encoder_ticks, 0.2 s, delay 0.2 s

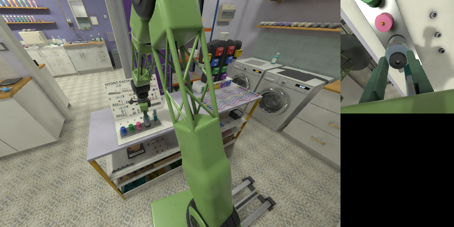R joints -16 24 122 0 33 -72, 653 175 956, 1 0 -100, 100 -4 1, 36. Torso joints 564. Base. Head -16 40. Camera 22 172 1495, 74 -21 -64, -27 -96 0
1862,2321,3440,2051,2426,1231,36,564,0,0,2048,1870,2502

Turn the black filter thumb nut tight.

1862,2322,3440,2053,2426,1056,24,564,0,0,2048,1869,2502
